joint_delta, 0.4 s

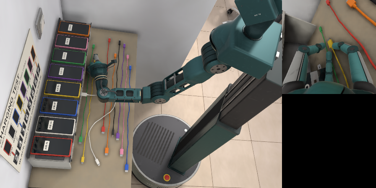R joints -26 20 66 -99 -78 -84, 593 -2 20, 54 -65 -54, -33 42 -84, 22, tips 0 -20 152, 17 10 152, -16 9 152. Torso joints 663. Base. Camera 205 733 1228, 7 -49 -87, -89 -41 17

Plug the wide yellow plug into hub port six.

R523501493497522506506t500500500i502501501m496502502 B500500500
